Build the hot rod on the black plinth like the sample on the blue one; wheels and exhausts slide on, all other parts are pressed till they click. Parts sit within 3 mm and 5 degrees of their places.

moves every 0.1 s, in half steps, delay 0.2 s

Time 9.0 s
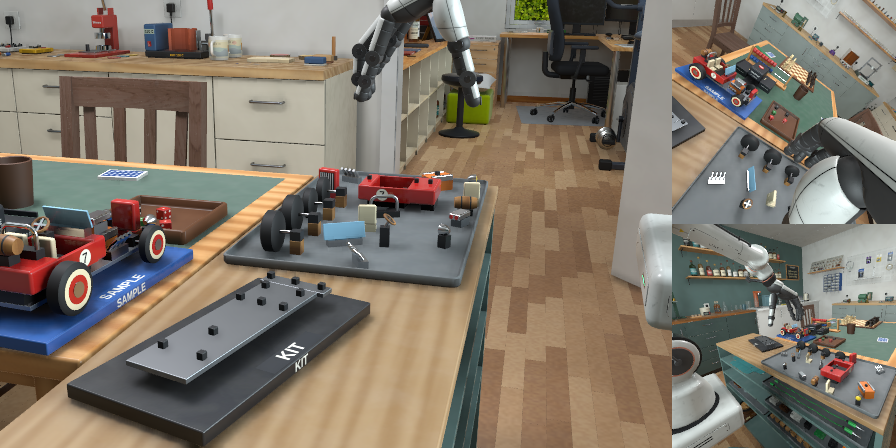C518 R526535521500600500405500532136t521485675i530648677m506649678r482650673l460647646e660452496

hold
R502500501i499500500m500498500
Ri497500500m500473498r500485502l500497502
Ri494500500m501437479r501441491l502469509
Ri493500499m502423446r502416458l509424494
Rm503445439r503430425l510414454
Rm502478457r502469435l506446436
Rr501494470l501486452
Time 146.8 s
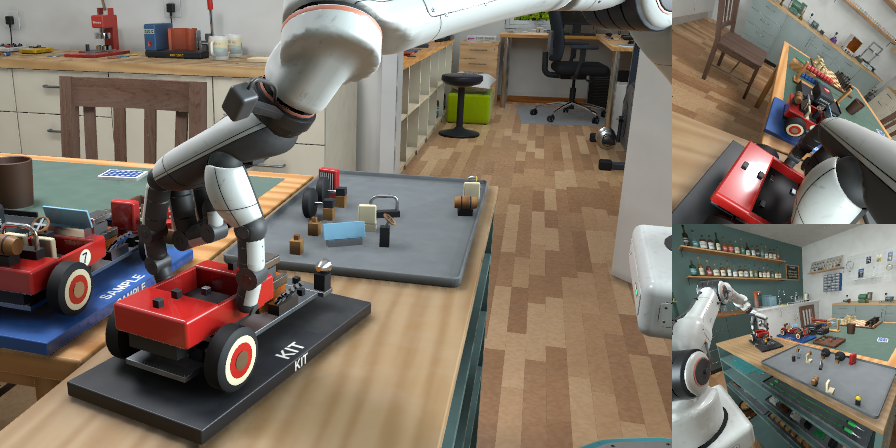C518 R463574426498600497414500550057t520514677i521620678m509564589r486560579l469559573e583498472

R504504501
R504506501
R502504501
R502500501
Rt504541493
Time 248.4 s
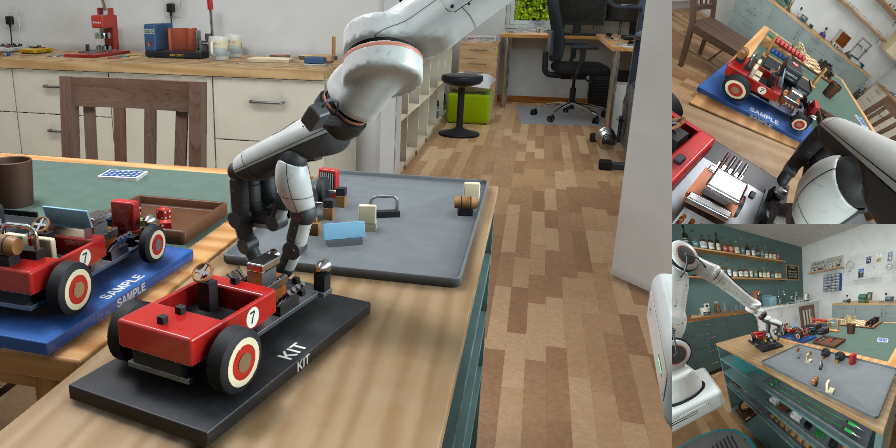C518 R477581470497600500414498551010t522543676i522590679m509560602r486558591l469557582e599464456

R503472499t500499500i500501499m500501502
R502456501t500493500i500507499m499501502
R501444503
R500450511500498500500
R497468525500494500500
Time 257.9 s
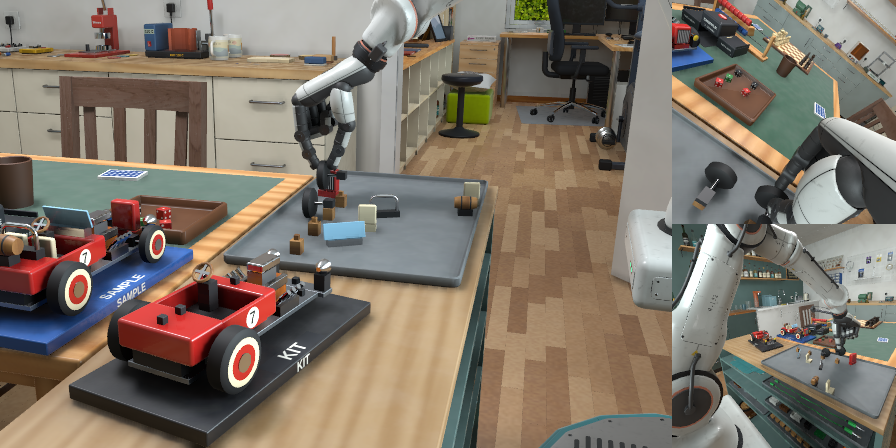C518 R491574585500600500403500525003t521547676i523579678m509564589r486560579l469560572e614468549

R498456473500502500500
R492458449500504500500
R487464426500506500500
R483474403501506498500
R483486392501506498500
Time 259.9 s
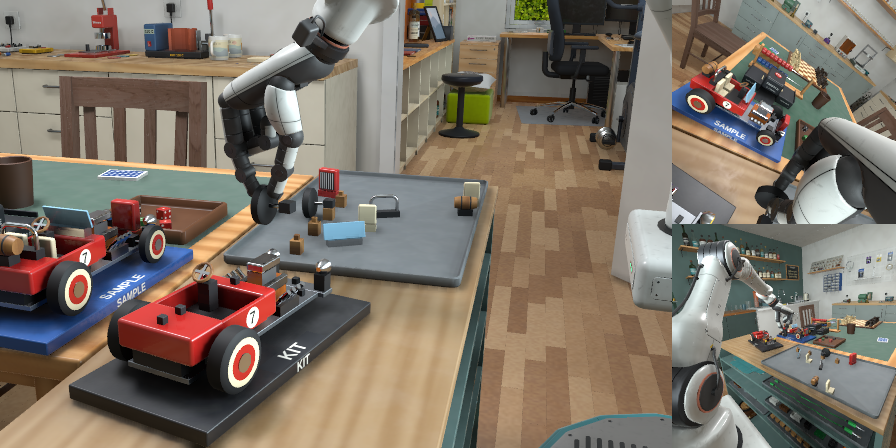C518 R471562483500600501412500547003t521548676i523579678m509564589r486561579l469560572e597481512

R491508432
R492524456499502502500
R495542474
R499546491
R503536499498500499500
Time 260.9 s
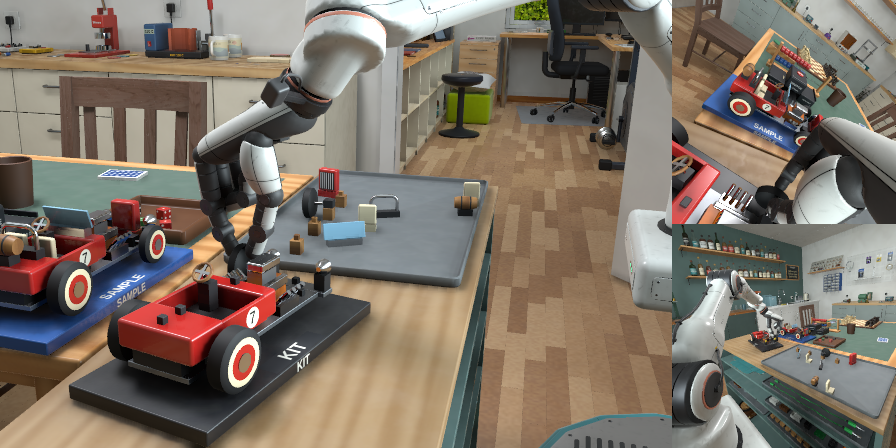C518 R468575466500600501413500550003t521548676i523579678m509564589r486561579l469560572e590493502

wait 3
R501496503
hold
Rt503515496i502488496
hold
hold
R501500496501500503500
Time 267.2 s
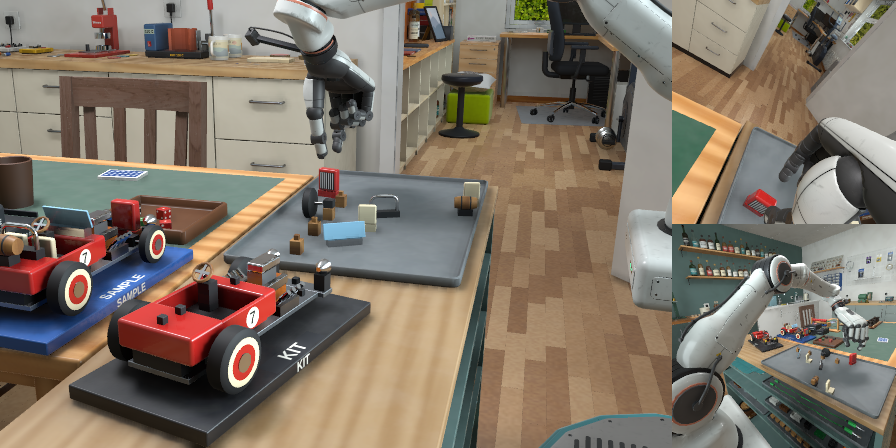C518 R494571601500600500548500588022t521536676i522597678m509562606r486557594l470556584e584491549

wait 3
R503498499
hold
R501498498
hold
hold
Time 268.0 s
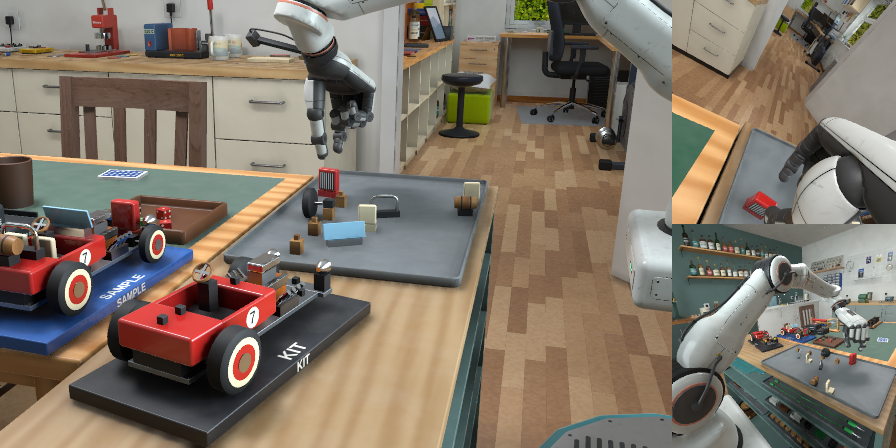C518 R495572601499600501548500588022t521536676i522597678m509562606r486557594l470556584e584491549

hold
R502510501
R501522503498500499500
R501528503
R502526501
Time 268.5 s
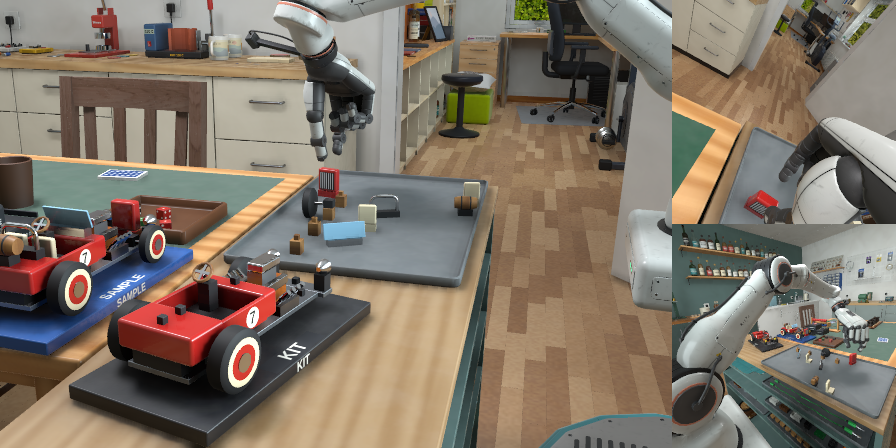C518 R494573601500600501548500588022t521536676i522597678m509562606r486557594l470556584e584491549

R504526500
R502526501
R502524501
R502518501
R502512501
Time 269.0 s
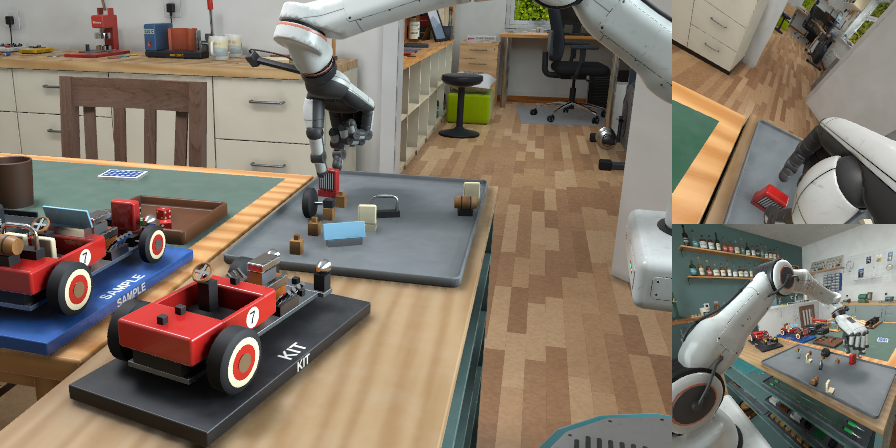C518 R494581601500600500548500588022t521536676i522597678m509562606r486557594l470556584e582493549

R502506501
hold
hold
R503498499t500502500i500496499
Rt500504500i500494499
Rt500504500i500495500
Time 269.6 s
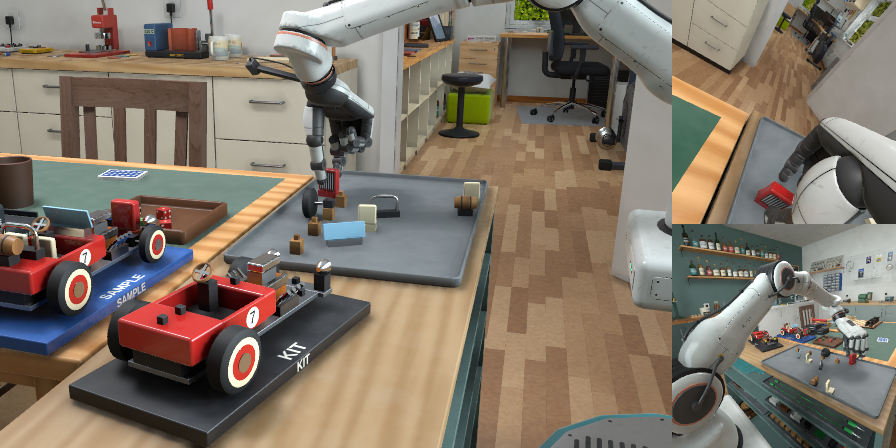C518 R494584601500600500548500588021t521537676i522596678m509562606r486557594l470556584e582494549

R502498501t500504500i500497500
Rt500503500i500496500
Rt500503500i500495500
Rt500503500
Rt500504500i500496500
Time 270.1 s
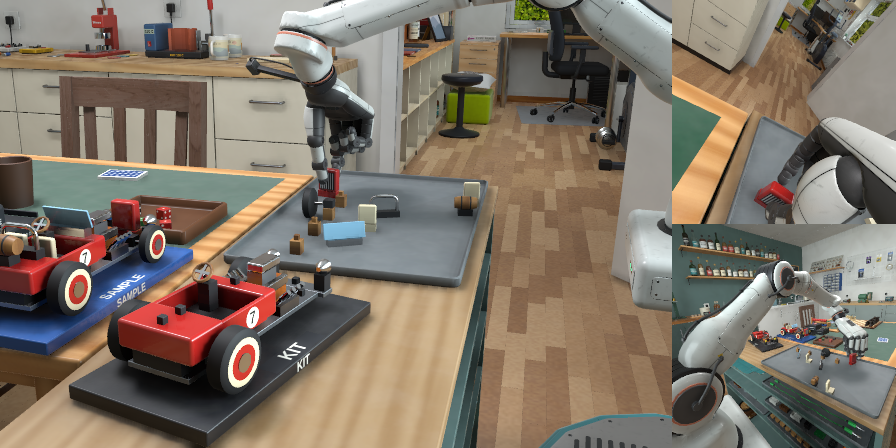C518 R494584601500600500548500588012t522542676i522589678m509562606r486557594l470556584e582494549

Rt500504500i501495500
Rt500504500
Rt500504500i501495500
Rt500501500i500498500
Rt500504499i500495499m500500499r500500499l500500499
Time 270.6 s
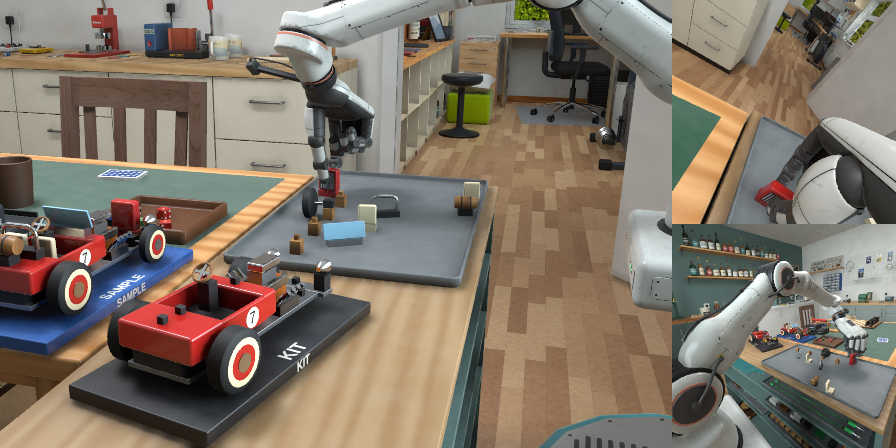C518 R494584601500600500548500588004t522547677i523583678m509562606r486557594l470556584e582494549

Rt501509497i501491497m500499495r500500496l500500497
R502498501t501513496i502487495l501501496
R502494501m500500495r500500496l501501496
R502488501t501514497i502487496m500500495r500500496l501501496
R502480501t501513496r500500496
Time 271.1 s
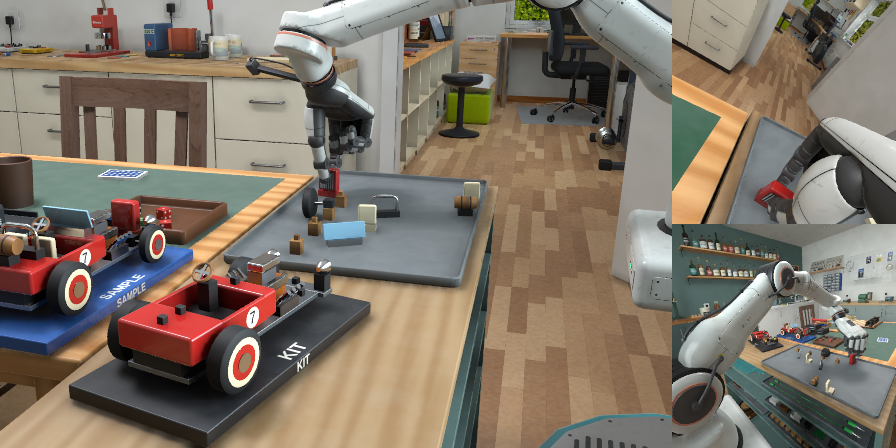C518 R494584601500600500548500588002t522548676i523581678m509562601r486557590l470556580e582494549

R503474499m500500496r500501496l500501497
R503470499m500500496r500501496l500501497
R502470501
R502480501m500500496r500501496l500501497
R502492501m500500496l500501497
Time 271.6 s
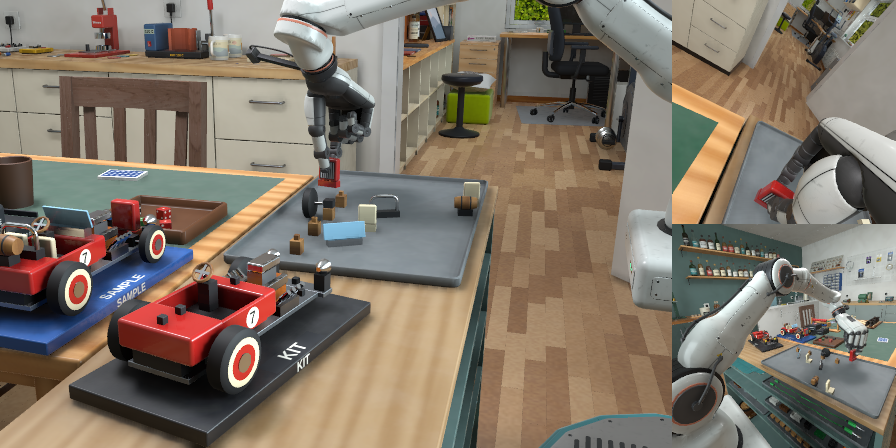C518 R494578601500600500548500588002t522549676i523582678m509562595r486558584l470558576e583493549

hold
Rm500501497r499502498l500501499
R503496499500498500500
R501486492500494500500
R500476478500486500500
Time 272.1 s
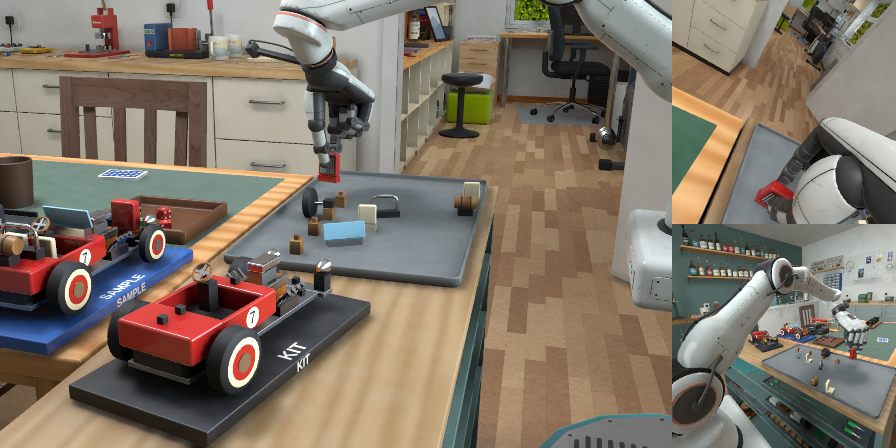C518 R494576601500600500548500588002t522549676i523582678m510563589r486560580l469560572e583492549

R501470460500474500500
R499470444500462500500
R498470430502454501500
R496470419500448500500
R496470414500444500500
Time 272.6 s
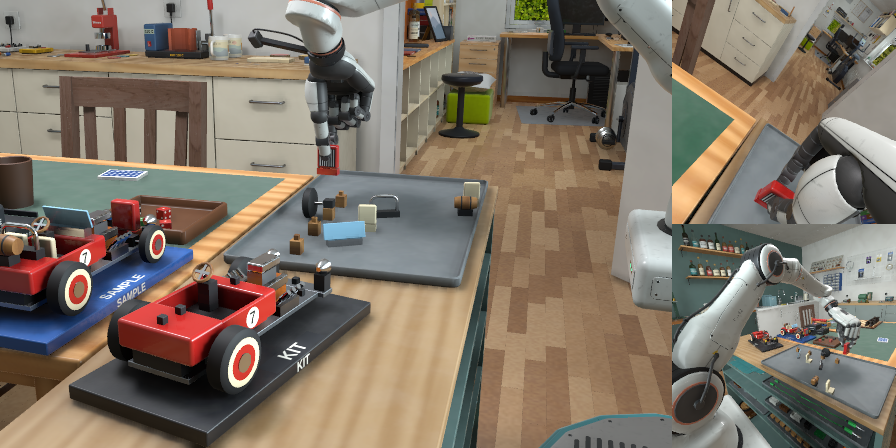C518 R494570591500600500526500597002t522549676i523582678m510563589r485560580l469560572e589485545

R497472417500446500500
R498480415499446502500
R497486417499444502500
R497490417499444502500
R497492417497444501500
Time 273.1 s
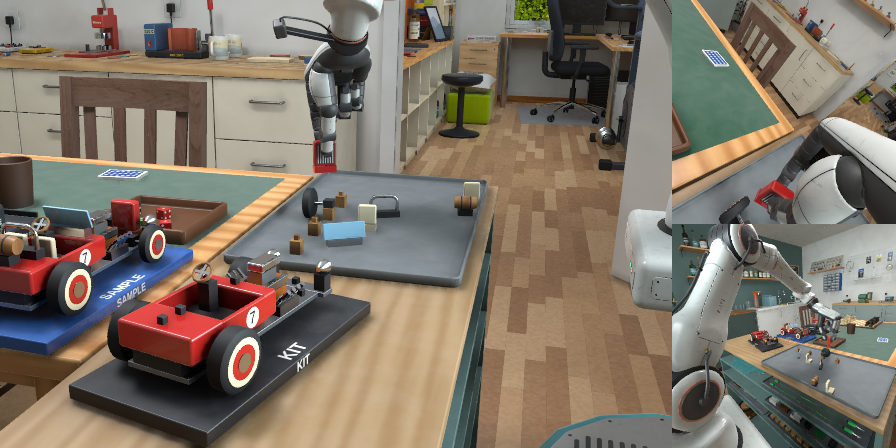C518 R492564566500600502469499595002t522549676i523582678m510563589r485560580l469560572e607471535

R498492415497444501500
R497492417497444501500
R497494417497444501500
R496494419497446501500
R496494419497446501500
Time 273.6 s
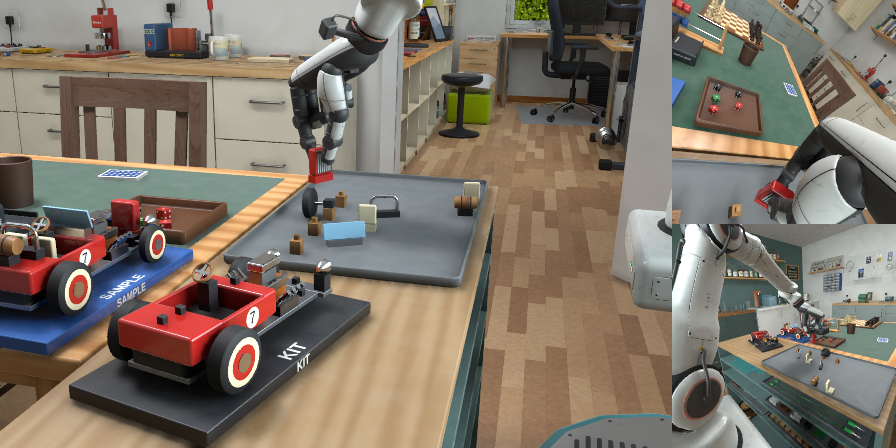C518 R490563542500600502424499565002t522549676i523582678m510563589r485560580l469560572e617466532

R497494417497444501500
R497494417497444501500
R497496417497444501500
R494496418495444502500
R494496418495444502500
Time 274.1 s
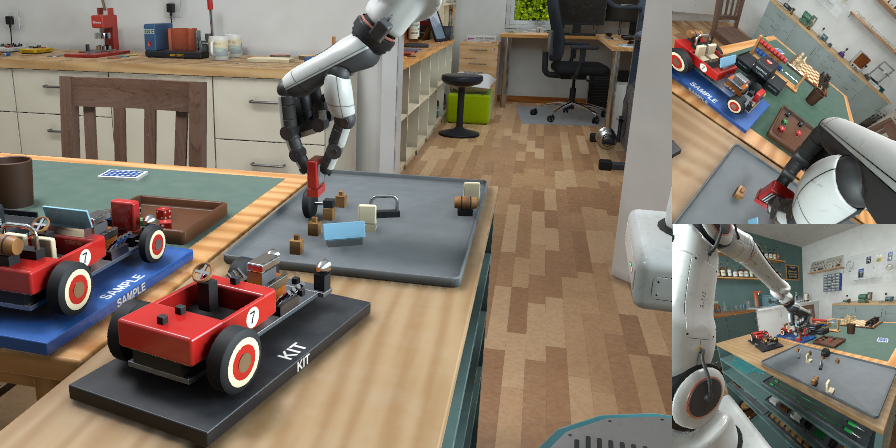C518 R489562519500600503402499518002t522549676i523582678m510563589r485560580l469560572e620464531

R496498419497444501500
R495498416496444500500
R495498416496444500500
R495498416496444500500
R495500416496444500500
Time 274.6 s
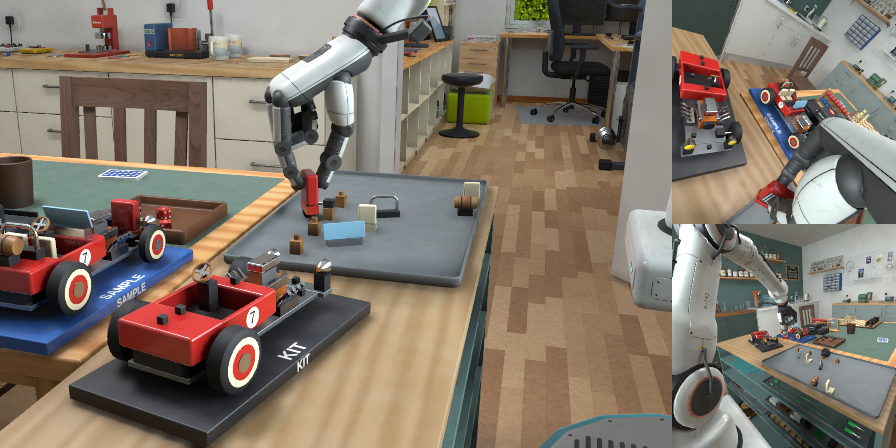C518 R487562496498600502406499466002t522549676i523582678m510563589r485560580l469560572e615467529

R494500418496444500500
R495500416494444500500
R495500421494448500500
R496502434496456499500
R497504449496466499500
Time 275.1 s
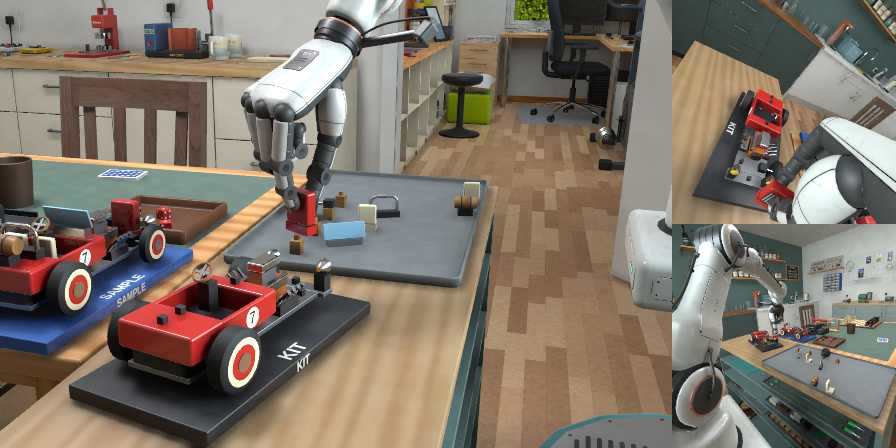C518 R486563473498600501436499423002t522549676i523582678m510563589r485560580l469560572e603474524

R499512465496476499500
R499520480496486499500
R501528492
R501532498497498501500
R502524501
